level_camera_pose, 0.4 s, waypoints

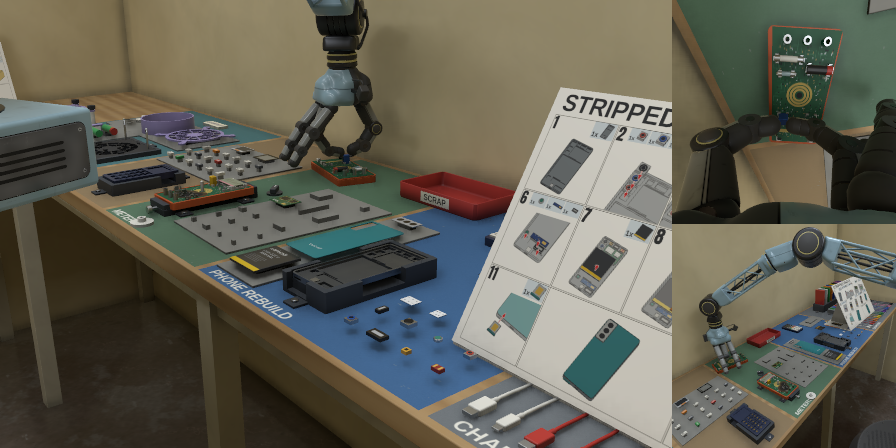R 13 355 1510, 2 100 0, -93 2 -36, 5, tips 0 -16 158, 30 120 161, 0 12 160, -30 118 162. Camera 390, -1 32 95, 100 2 0
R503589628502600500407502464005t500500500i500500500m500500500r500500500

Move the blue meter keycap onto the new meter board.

R503589628502600500407502464004t500499500m500501500
